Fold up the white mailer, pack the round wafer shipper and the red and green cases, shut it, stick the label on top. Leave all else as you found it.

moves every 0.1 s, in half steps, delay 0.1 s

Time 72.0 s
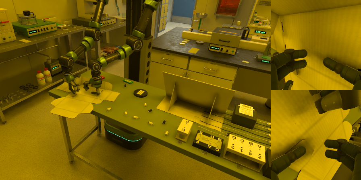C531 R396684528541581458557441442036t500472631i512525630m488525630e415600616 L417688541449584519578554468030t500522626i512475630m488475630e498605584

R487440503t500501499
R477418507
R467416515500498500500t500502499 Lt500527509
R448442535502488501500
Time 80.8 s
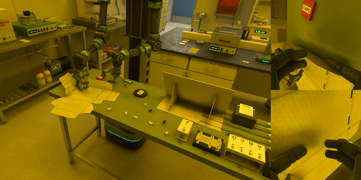C531 R405687543528584453575450456032t500475628i512525630m488525630e428611641 L446676567434572522568570478034t500526630i512475630m488475630e537614612

R504528511t500497502 L505508504
R507524511t500494504
Rt500491506
Rt500489507
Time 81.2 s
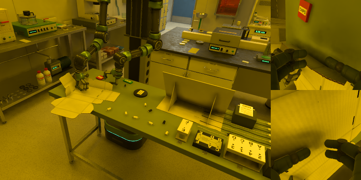C531 R404689543527584453575451456026t500481624i512525630m488525630e428611641 L448678568433571522567571479034t500526630i512475630m488475630e539613614

Rt500487508
Rt500485509
Rt500484510
Rt500482510 L502500501
Rt500481509 L503500500
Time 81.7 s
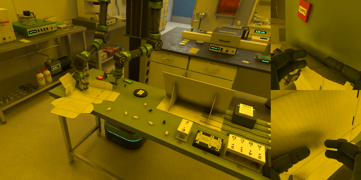C531 R404688543526584453576452456028t500480626i512525630m488525630e428611641 L448678568433571522567571479034t500526630i512475630m488475630e539613614

Rt500480509
R507524508499500494500t500479509
Rt500478509
Rt500477509
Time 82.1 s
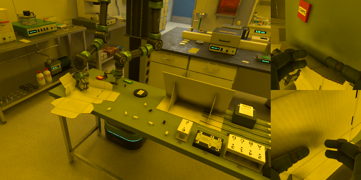C531 R405688543527584453576451456029t500479628i512525630m488525630e428611641 L448678568433571522567571479034t500526630i512475630m488475630e539613614

hold
Rt500476508 L500500482
L498502449
Rt500475507 L491498426
L478490416
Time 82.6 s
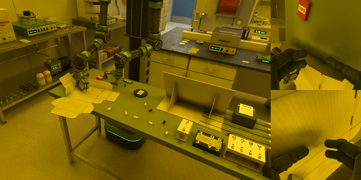C531 R405688543527584453575451456030t500478628i512525630m488525630e428611641 L448678563433571522567571479034t500526630i512475630m488475630e535614611

Rt500475507 L462484426
Rt500475507 L443484441
Rt500474507 L428486465
L420492494
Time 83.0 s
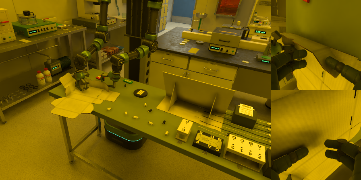C531 R405688543527584453575451456031t500477628i512525630m488525630e428611641 L441675551433571522567571479035t500527630i512475630m488475630e526614602

Rt500474507 L424500523t500498499
L432506548
Rt500473507 L453508552
L475506534500502500500
